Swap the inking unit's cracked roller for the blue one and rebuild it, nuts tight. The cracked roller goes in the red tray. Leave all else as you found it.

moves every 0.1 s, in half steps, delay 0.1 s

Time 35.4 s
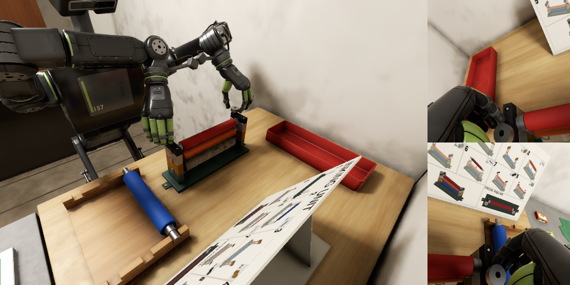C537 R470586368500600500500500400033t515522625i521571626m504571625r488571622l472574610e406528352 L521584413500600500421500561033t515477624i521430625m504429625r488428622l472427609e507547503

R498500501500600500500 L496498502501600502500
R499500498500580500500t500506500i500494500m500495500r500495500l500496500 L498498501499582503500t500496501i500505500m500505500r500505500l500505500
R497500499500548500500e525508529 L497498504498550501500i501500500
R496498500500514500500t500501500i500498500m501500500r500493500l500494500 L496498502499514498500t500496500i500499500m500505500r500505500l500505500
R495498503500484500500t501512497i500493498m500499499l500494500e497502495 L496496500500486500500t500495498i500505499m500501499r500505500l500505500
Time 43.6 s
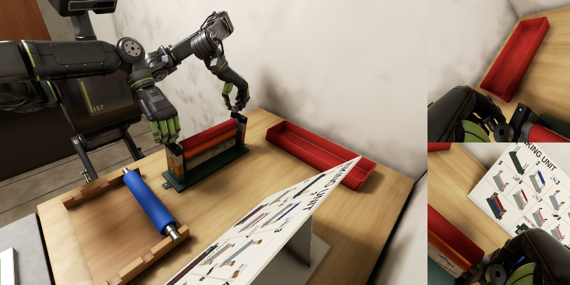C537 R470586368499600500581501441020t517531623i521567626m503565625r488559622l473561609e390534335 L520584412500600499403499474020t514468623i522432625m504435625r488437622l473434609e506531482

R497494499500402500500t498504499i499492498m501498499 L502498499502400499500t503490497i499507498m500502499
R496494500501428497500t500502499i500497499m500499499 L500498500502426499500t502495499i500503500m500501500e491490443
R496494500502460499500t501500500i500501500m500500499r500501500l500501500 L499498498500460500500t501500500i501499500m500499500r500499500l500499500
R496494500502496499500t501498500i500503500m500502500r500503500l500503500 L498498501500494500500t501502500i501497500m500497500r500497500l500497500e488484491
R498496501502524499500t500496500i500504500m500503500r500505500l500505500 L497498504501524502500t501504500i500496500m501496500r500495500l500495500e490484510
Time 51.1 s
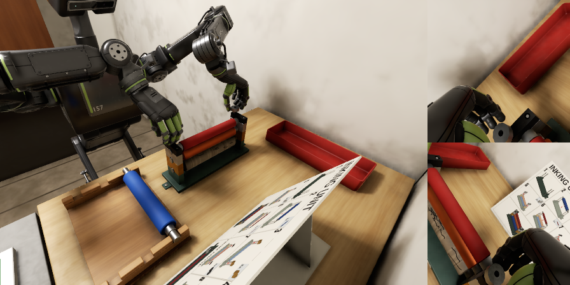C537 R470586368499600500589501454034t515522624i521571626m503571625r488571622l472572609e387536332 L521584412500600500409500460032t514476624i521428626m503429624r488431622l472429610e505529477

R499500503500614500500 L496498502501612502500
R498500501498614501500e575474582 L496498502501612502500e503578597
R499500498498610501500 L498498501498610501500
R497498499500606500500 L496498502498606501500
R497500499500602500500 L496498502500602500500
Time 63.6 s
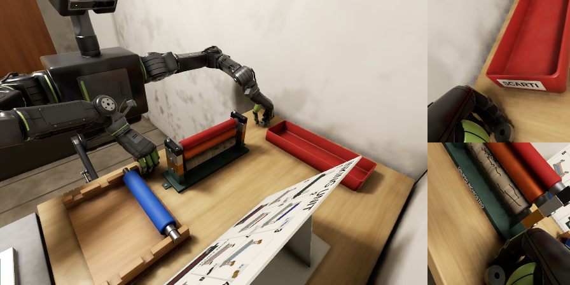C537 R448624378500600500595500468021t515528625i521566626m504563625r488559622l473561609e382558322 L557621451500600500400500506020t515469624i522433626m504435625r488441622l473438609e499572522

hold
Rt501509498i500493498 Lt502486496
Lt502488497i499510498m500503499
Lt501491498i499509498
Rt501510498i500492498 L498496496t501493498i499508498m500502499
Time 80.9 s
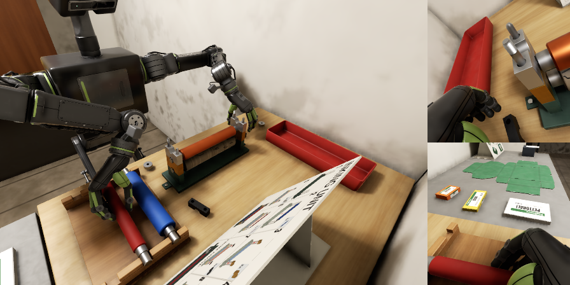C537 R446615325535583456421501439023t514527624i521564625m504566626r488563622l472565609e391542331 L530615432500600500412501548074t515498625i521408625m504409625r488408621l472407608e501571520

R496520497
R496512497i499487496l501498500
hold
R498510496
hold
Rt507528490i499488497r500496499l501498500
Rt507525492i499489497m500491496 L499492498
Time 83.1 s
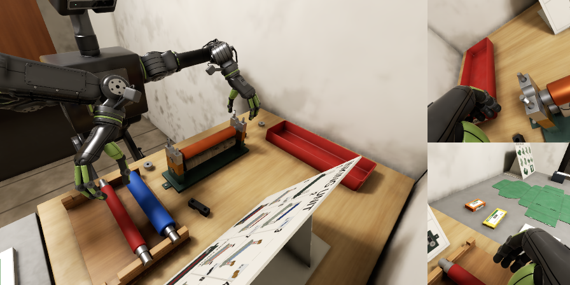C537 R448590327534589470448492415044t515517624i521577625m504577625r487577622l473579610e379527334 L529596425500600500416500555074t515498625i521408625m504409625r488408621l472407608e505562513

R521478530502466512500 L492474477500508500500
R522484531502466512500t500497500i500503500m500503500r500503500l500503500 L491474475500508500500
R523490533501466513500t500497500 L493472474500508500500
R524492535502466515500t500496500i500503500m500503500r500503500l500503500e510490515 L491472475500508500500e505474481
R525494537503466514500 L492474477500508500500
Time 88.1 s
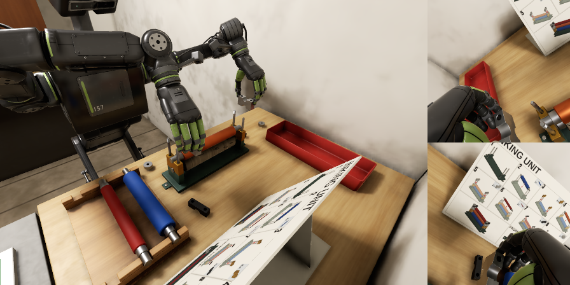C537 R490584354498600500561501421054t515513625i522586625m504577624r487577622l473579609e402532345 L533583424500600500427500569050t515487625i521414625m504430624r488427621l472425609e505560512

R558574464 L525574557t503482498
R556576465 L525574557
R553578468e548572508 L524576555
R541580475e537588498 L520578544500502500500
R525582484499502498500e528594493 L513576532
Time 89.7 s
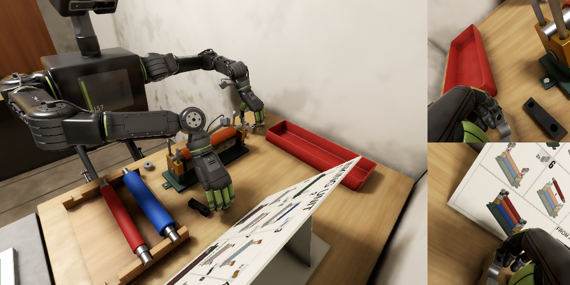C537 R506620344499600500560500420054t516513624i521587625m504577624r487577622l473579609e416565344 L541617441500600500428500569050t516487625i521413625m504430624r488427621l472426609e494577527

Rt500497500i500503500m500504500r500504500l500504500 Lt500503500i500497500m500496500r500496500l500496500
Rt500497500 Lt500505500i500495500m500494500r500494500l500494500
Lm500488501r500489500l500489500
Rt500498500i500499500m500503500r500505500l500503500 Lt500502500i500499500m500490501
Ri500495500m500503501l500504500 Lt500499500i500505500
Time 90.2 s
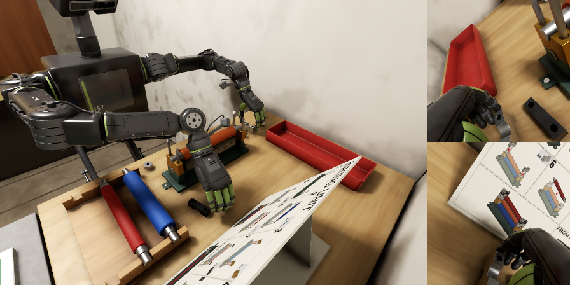C537 R506620344499600500560500420061t515509625i522590625m504582624r487582622l473584609e416565344 L542618441500600500428500569064t515492625i521408625m504418625r488417622l472414609e494577527

Rt500497500i500498500m500506501r500506500l500505500 Lt500501500m500494500r500496500l500496500
Rl500504500
hold
hold
R497496499 Lt500503500i500498500m500497500r500497500l500498499
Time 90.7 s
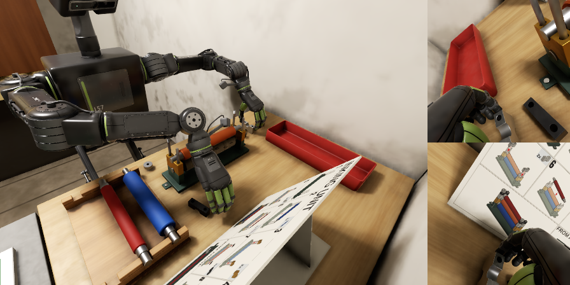C537 R506620344499600500560500420066t515506625i522587625m504587625r487588622l473588609e416565344 L542618441500600500428500569065t515493625i521412625m504413625r487413622l472410609e494577527

R497482499e504502503 L498486501
R498462501e501500502 L498474501t500504500i500496500m500496500r500496500l500496499
R497434506501500497500e501484502 L497466499r500497500
R495416516503500496500t500501500i499499500r500498500l499500500 L497468499
R489418543509498491500t500508500i499495500m500498500 L497480499
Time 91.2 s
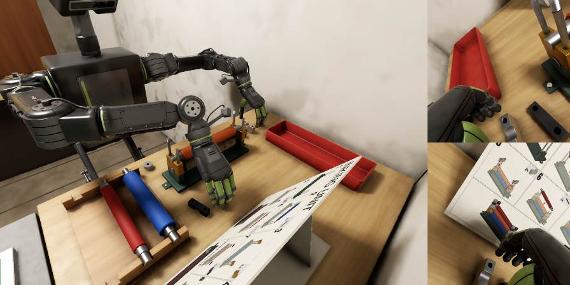C537 R506610345500600500560500420066t515506625i522587625m504587625r487588622l473588610e416564344 L542613441500600500428500569074t515497625i521409625m504408625r487408622l472407608e494577527

R485432568512496484500t500504500m500495500r500496500l499499500 L497490499
R480450584514494481500t500508500i500495500m500497500l500499499
R478464592518494479500t499502500i500497500m500496500r500496500l500501499
R478472597520494478500t500505500i500497500m500498500r500496500l499499498
R481474597520494478500t500513498i500492499m500495499r500495500l499498498
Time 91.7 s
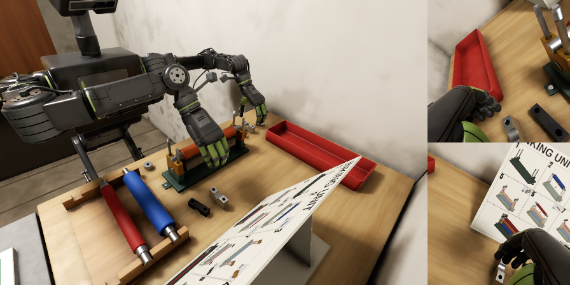C537 R503595366516598513564500423053t515514625i521581625m504583626r487583622l474583611e412558341 L542611441500600500428500569074t515498625i521408625m504408625r487408622l472406608e495577527

R482484595518494479500t500501500i500499500m500499500
R480500589516494480500t500508499i500494500m500495500r500497500l499499499
R486526558511496487500t500495500i500501500m500497500
R493546524506498494500t500496500i500501500m500498500e506542499
R497552506504500498500e504538498
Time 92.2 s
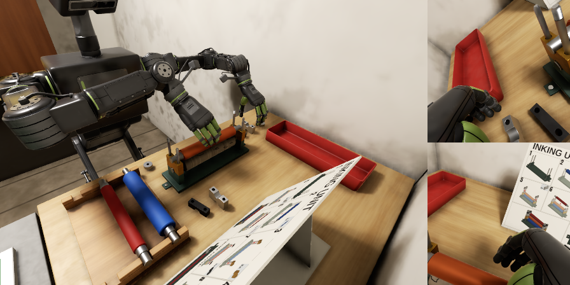C537 R500598387531591527567499426043t515519624i521576625m504577625r487578622l472580609e412564340 L541611441500600500428500569074t515498625i521408625m504408625r487408622l472406608e495576527

R496542502e502526499
R497522499
R497504499
hold
Rt500505500i500495500m500494500r500494500l500492500
Rt500512500i500489500m500488500r500488500l500486500
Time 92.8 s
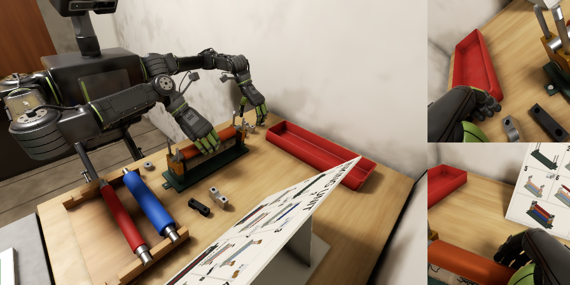C537 R500604387531591528567500425046t515517624i521577625m504577625r487578622l472580609e412567339 L542611441500600500428500569074t515498625i521408625m504408625r487408622l472406608e495577527

Ri500489500m500488500r500488500l500487500
Rt500510500i500495500m500498500r500494500l500494500
Rt501509498i500497499m500499499l501500500
Rt502520493i500492497m500497497l501500500 L496496502
Rt503528490i500486496m500493497r501497499l501498500
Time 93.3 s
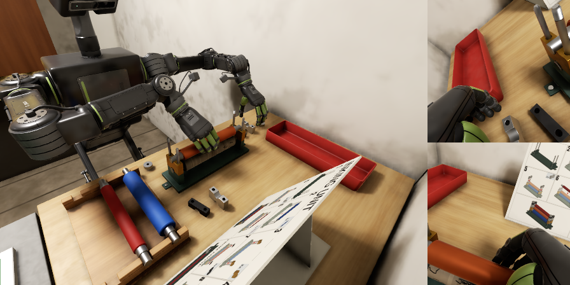C537 R500604387531591528567500426031t515524625i521570626m504569626r487567622l472568609e411567339 L542611441500600500428500569074t515498625i521408625m504408625r487408622l472406608e495577526

Rl500498500
Rt502527491i499483496m500490498r501495498
hold
Rm500491497
Rr500496499l501498500
hold
R497496499
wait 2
R497476499
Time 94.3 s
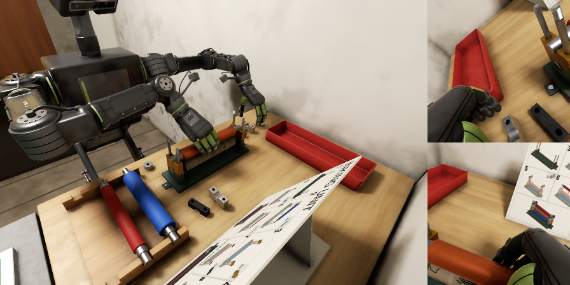C537 R500604387531591528567500426029t515525624i521570625m504568625r487566622l472569609e411567339 L542611441500600500428500569074t515498625i521408625m504408625r487408622l472406608e494577527

R497452499
R496424502
R494408501
R492398498499506498500t502529490l499498500
R488400491499512498500
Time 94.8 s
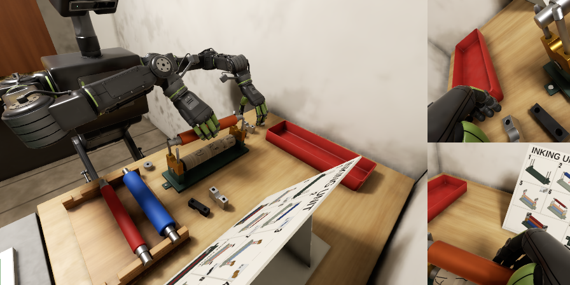C537 R500589387531591527566500425029t515525624i520570625m504568625r487566622l473568609e411560340 L542611441500600500428500569074t515498625i521408625m504408625r487408622l472406608e494577527

R473418476500522500500
R453442457500530500500
R437474439499534498500l500497499
R431502429499536498500
R429518425500536500500
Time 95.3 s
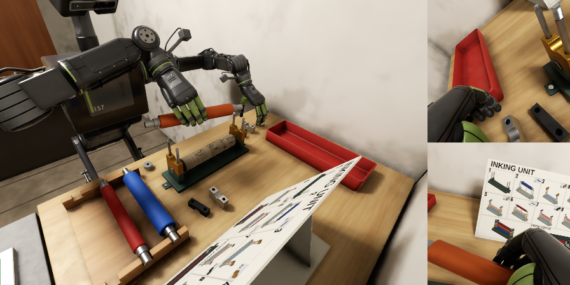C537 R490575376538591518546499411029t515525624i520570625m504568625r487565622l472566609e406549339 L542611441500600500428500569074t515498625i521408625m504408625r487408622l472406608e495577527

R428522428500534500500e447492466
R428522428499534498500e443492467 L498498501
R428520428499534498500e441488471
R428522428500534500500e441486476
R428522428500536500500e439478481
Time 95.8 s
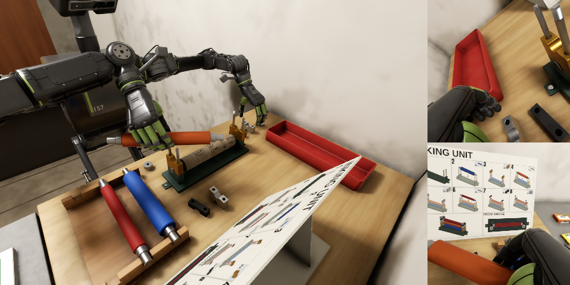C537 R470583354543590504513498401029t516525624i520570625m504568625r487565622l472566609e388547328 L542611441500600500428500569074t515498625i521408625m504408625r487408622l472406608e494577527

R428522428500536500500e438480484
R429522430500534500500e441490485
R429522430500534500500e441488489
R428522428500534500500e445492492
R428520428500536500500e446502489
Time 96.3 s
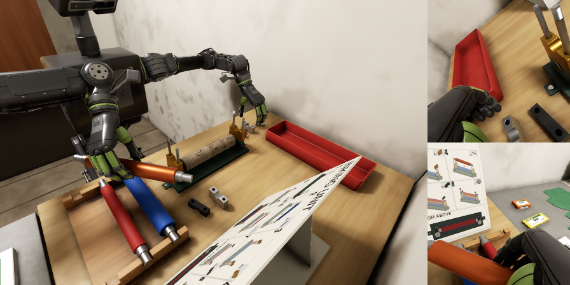C537 R453590336543590491483499401029t516525624i520570625m504568625r487565622l472566609e374545324 L542611441500600500428500569074t515498625i521408625m504408625r487408622l472406608e494577527

R431520429500536500500e449496494
R436524435500534500500e457498496
R444524444500534500500t500529490m501493498l501499500e468506495
R456530458500536500500e492506498
R467536470499536498500e511496503
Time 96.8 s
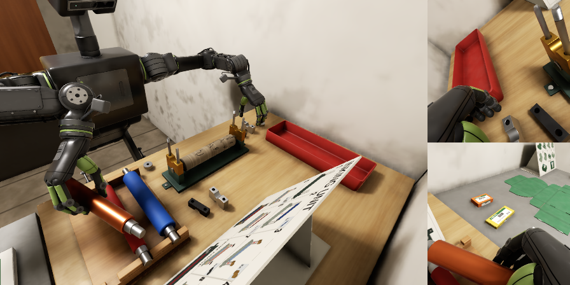C537 R436599317538590477450499414029t515525624i520570625m504568625r487565622l472567609e361546322 L541611441500600500428500569074t515498625i521408625m504408625r487408622l472406608e494577527

R480538484499534498500e526488506
R488538491500534500500e539490508
R494536497500530500500e542500506
R496532500500524500500e538500506
R496518502500514500500e525498504
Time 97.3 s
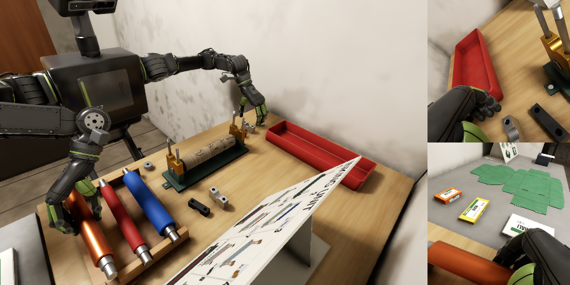C537 R433609314531589467428499430029t515525624i520570625m504568625r487565622l472567609e368545323 L542611441500600500428500569074t515498625i521408625m504408625r487408622l472406608e494577527

hold
hold
hold
R500506496499498498500
R502518492498496496500
R501524493
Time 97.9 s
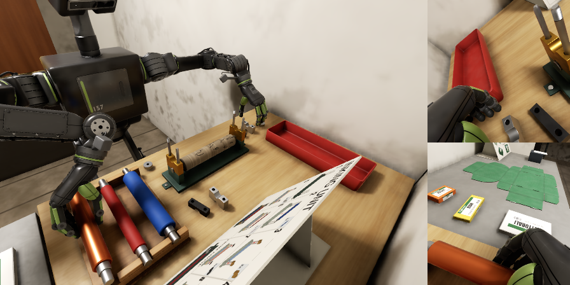C537 R433612313530589466426499433029t515525624i520570625m504568625r487565622l472567609e371545323 L541611441500600500428500569074t515498625i521408625m504408625r487408622l472406608e494576527

R498522496499498498500
R496520500
R494520501
R494516501
Rr500497499
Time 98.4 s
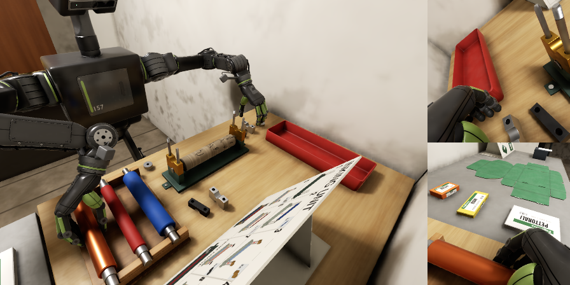C537 R434618313532588465427500431027t515526624i520569625m504567625r487564621l472566609e372549322 L542611441500600500428500569074t515498625i521408625m504408625r487408622l472406608e494576527

Rt502525491m500497499l500499500
Rt504526491i500482495m500495500
Rt504524492
Rt503522493i500484495m500497499 L497492499
R494500497t502515496i500490497m500499499 L497488499
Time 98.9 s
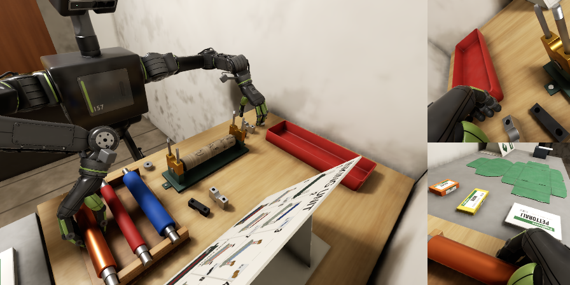C537 R434619313532588465427500432020t514530623i521567625m504562625r487561620l473564609e373550322 L542611441500600500428500569074t515498625i521408625m504408625r487408622l472406608e494576527

R494498497t500505499i500497499m500500499 L497484499
Rt500500499i500502500m500502500r500501500l500501500 L496482497
Rt500498499i500504500m500504500r500503500l500504500 L494480494
R496496500t501501499i500502500m500502500r500502500l500502500 L492480490
Rt501500500i500503501m500503501r500503500l500503500 L490482485
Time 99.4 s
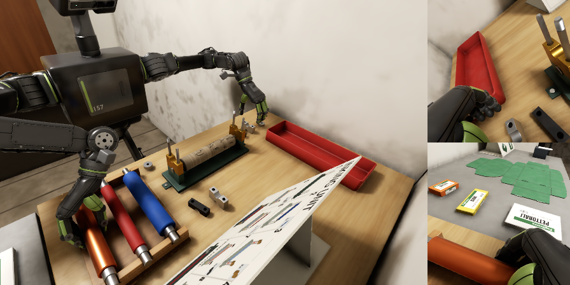C537 R434619312532588465427499432026t513526624i521568625m504564624r487562620l473566609e372550322 L541608440500600500428500569074t515498625i521408625m504408625r487408622l472406608e495576526

R496496502500500500500t501495500i500507500m500509501r500510501l500510500 L488486482
Rt502491501m500511501r500512501l500512500 L486486478
R497496499t502493501i500503500m500507500r500508501l500507500 L485484476
R497484499i500502500m500505500r500505500l500504500 L484484475500498500500
R498468501i500502500r500504500 L484484475
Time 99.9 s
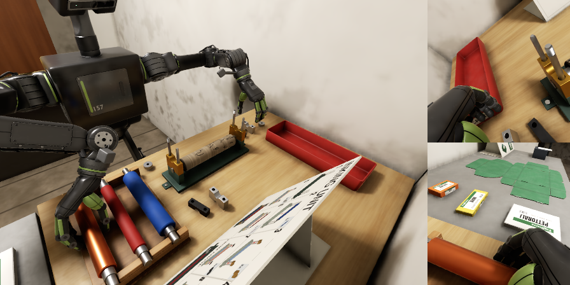C537 R434619312532588465427499432043t515517624i521576625m504575625r487574621l473578609e372549322 L539604435500600500428500569074t515498625i521408625m504408625r487408622l472406608e498572523

R500444504501496502500r500503500 L484484475
R505424509500492504500t500498500i500502500m500502500r500503500l500502500 L484484475
R511428517499482507500 L484484475
R518446524500472509500t500498500i500502500m500502500r500502500l500503500 L485484476
R520466528501466511500 L486484475
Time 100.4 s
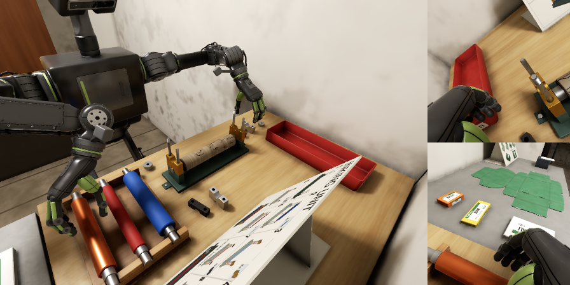C537 R435604314531589467432497427049t515515625i521578625m504579625r487579621l473581609e370542324 L535600428500600500427500569074t515498625i521408625m504408625r487408622l472406608e502568518

R521478530502466512500t500498500i500502500m500502500r500502500l500502500 L485484474
R521486530502466512500t500498500i500502500m500502500e507480512 L485484474
R523488529502466512500t500497500i500503500m500503500r500503500l500502500 L484484475
R523488529500468512500i500502500 L484484475
R523490529500468512500t500497500i500502500m500502500r500503500l500502500 L484484475e509474479
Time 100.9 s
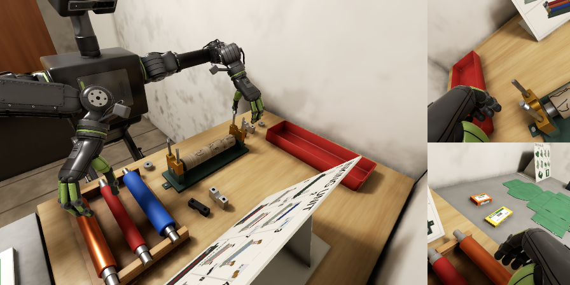C537 R442598323529594480461492408055t515512625i521582625m504582625r487583621l473585609e371536327 L531597421500600500427500569074t515498625i521408625m504408625r487408622l472406608e506563512

R523490529501466511500 L484484475
R523488529502466512500t500498500i500502500m500502500r500502500l500502500 L484484475500498500500
R522490531502466512500i500502500m500502500 L484486475
R525490532501468511500t500498500i500503500m500503500r500502500l500502500 L484486475
R527490536501466511500t500498500 L485492476
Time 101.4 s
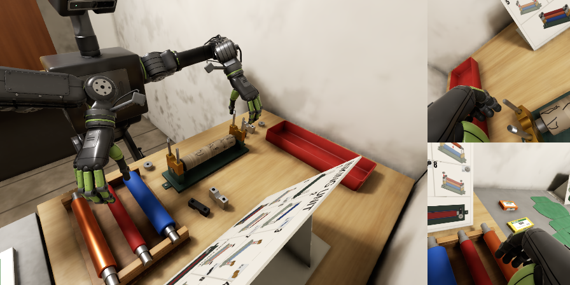C537 R449596332523597489492490401061t515509625i521585625m504585625r487585621l473588609e374534329 L528593414500600500427500568074t515498625i521408625m504408625r487408622l472406608e508557506

R528490539502466512500t500497500i500502500m500502500r500502500l500502500 L486500478
R529492541502466512500r500502500 L489508483
R533492543501468511500t500497500i500502500m500502500r500503500l500502500 L491514489
R537492546501468511500i500502500m500502500 L494518494
R540492551501466511500t500498500i500503500m500503500r500502500l500502499 L496516497
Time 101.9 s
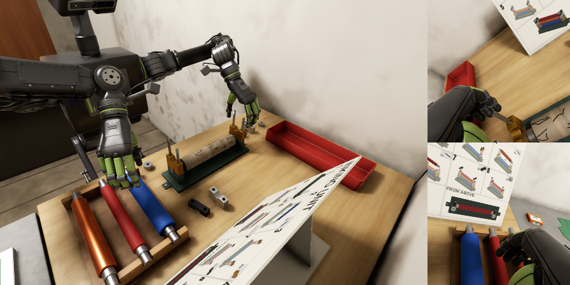C537 R458594343514599496524492403067t515505625i521588625m504588625r487589621l473590609e380532332 L525595409500600500427500568074t515498625i521408625m504408625r487408622l472406608e510556502

R542492555502466512500 L496514502
R544492558502466512500t500497500i500502500m500502500r500502500l499504499 L496512502
R545496560501468511500t500498500 L497512499
R543502556501470511500t500498500i500502500m500502500r500502500 L497514499
R530526543500476509500i500501500m500501500e540508519 L496512500
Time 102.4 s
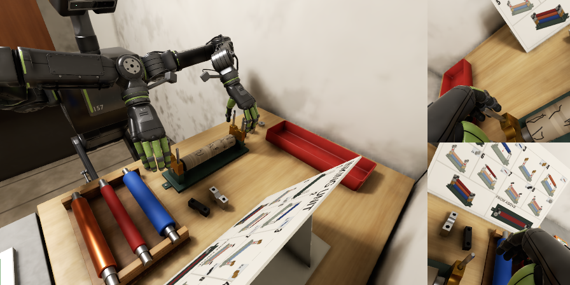C537 R468593357504600500550498414073t515503625i521591625m504591625r487591621l473591608e390532336 L525599409500600500427500568074t515498625i521408625m504408625r487408622l472406608e510557503

R518546524500484504500 L496510502
R506550511 L497506499
R499540503 L497504499
R497522499
hold
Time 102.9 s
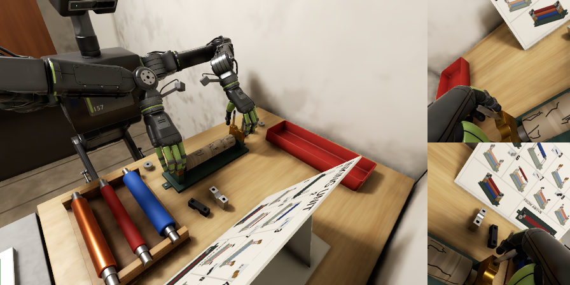C537 R473603363499600500561501421075t515502625i521592626m504592625r487592621l473592608e397536338 L525602409500600500427500568074t515498625i521408625m504408625r487408622l472406608e510558503

hold
Rt500499500i500495500m500494500r500493500l500494501 Lt500496500i500506500m500506500r500506500l500508502
Ri500489500m500488500r500487500l500488501 Lt500490500i500512500m500512500r500512500l500516502
Ri500489500m500488500r500488500l500489500 Li500512500m500512500r500512500l500514501
Rt500499500i500489500m500489500r500490500l499493499 Lt500491500i500498500m500511500r500511500l500504500
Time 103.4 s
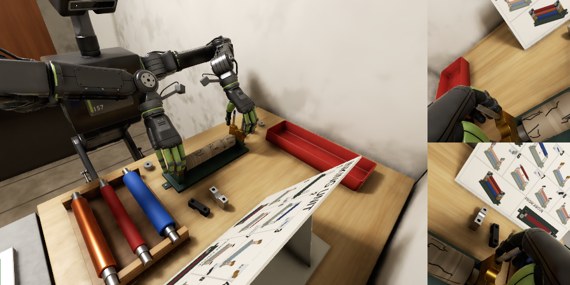C537 R473604363499600500561500421068t515501625i521584626m504583625r487583621l473582610e398537338 L525602409500600500427500568060t515491625i521414625m504417625r487417622l472419610e510558503

Rt500504500i500501500m500502500r500498500l499501499 Lt500503500m500505500r500505500l500502500
Rt500510501i500499500m500504500 Lt500502500i500501500m500499500l500499500
Lt500495500i500507500m500499500
Rt500506500i499494499m500499499r500499500l500499500 Lt500485498i499511499m500503499l501500500
Rt500502500 Lt501482498i499512500m500505499l500501500
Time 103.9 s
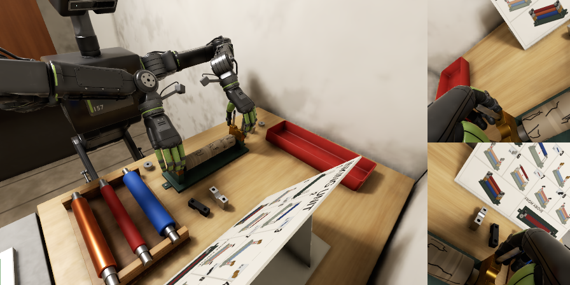C537 R473604363499600500561500421061t515507625i521584626m504582625r487579621l472581609e398537338 L525602409500600500427500568056t515489625i521414625m504422625r487423622l472421610e510558503

Rt500502500i500493500m500498500
Rt500504500 Lt502482497i500516499m500505499r500504500l500504500
Rt500506500i500493500m500499500
Rt500508499i500491499m500497499r500498500l500498500 Li499517499
Rt500509500i500490499 Lm500501500
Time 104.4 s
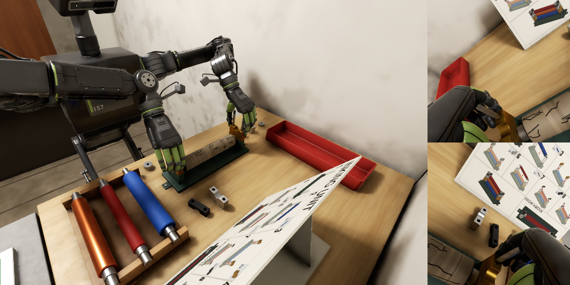C537 R473604363500600500561500421059t515507625i521583626m504579625r487577621l472579609e398537338 L525602409500600500427500568050t515486624i522413626m504430624r487426622l472425610e510558503

Rt500510500i499489499
R497496499t500511500i499489499m500498500 L497496499
R497480499t500512499 L497484499
R497460499t500513499i500488499 L497468499
R496440500t501517498i500485498m500497500r500497500l500497500 L497448499e496480497
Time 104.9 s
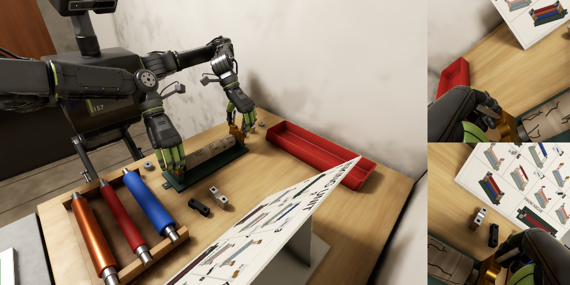C537 R473603363499600500561500420056t515508625i521582625m504576624r487576621l472578609e397536338 L525602409499600500427500568050t515487624i521413626m504430624r487427622l472425610e510558503

R496426502t501518498i499483498m500496500r500496500l500496500 L497434499
R498418501 L497430499
R498418501 L497432499
R496420500 L500432500
R497422499 L498432501
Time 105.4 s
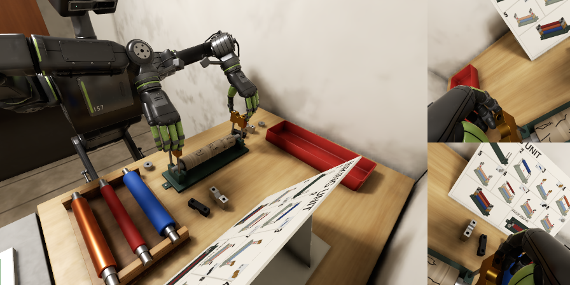C537 R473585363499600500561500421053t514509624i521582626m504572624r487572621l472574609e393529341 L525586409500600500427500568050t515487624i521414626m504430624r487427622l472425610e509552501

R502424492500498500500 L497432499
R507432480500496500500 L500434500e494470489
R520466454500492500500 L510442501500506500500
R535500431500488500500 L523460505500514500500
R542532419500484500500t503517499e507536476 L541504507500520500500
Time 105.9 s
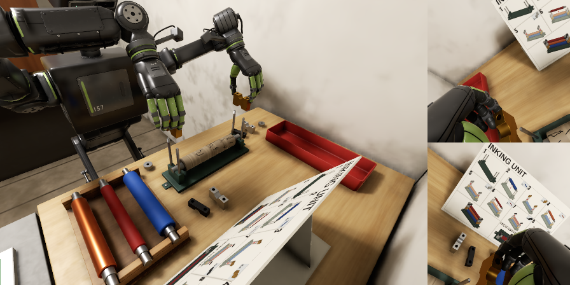C537 R477569356499600500564501423053t514509624i521583626m504571624r487572621l472574609e392527341 L527569410500600500429500570050t515487624i521413626m504430624r487427622l472425610e508546499

R542548419499484498500 L549546510500524500500
R542554419499486498500 L545572512500524500500
R541554420499486498500 L535578510499524498500
R537558422499486498500 L529580507499522498500
R534564429499486498500 L526582506500520500500
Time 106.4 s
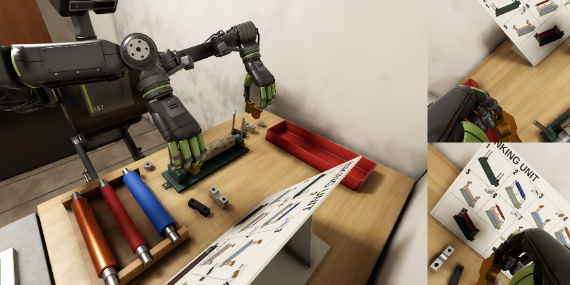C537 R488580337499600500573501432053t515509624i521582626m504571624r487572621l472574609e394537336 L538582412500600500444500583050t515487624i521413626m504430624r487427622l472425610e509555503

R527580442499490498500 L524584507500520500500
R518592463499494498500 L522582506500522500500e499520510
R508596482 L515576506498524501500
R501590493 L508568502497524499500
R497570499 L501552502499520498500
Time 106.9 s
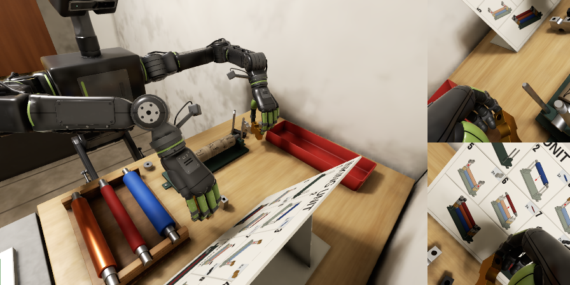C537 R495605323499600500579501438053t515509624i521582626m504571624r487572621l472574609e398553332 L545606413499600500464500593050t515487624i521413626m504430624r487427622l472425610e509563506

R496550502 L498536501500514500500
R496534500 L498526501
R496528500 L496520502
R497514499 L496510500
R498502501
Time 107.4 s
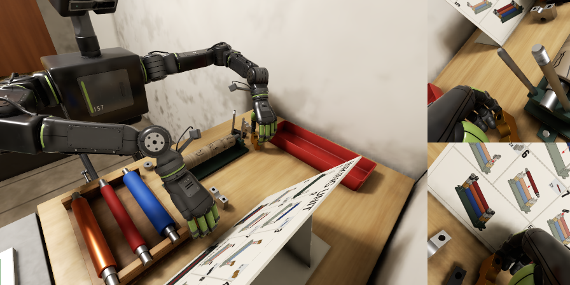C537 R495618323499600500579500438053t515509624i521582626m504571624r487572621l472574609e399558331 L546615414500600500472500596050t515487624i521413626m504430624r487427622l472425610e509564506

L497500499
hold
R498500501t502513499i500487499 Lt502487499i500513499
Rt501504500i500496500 Lt501496500i500504500
Rt500499500i500501500m500501500r500501500l500501500 Lt500501500i500499500m500499500r500499500l500499500
R497500499t500497500i500503500m500504500r500504500l500504500 Lt500503500i500497500m500496500r500496500l500496500
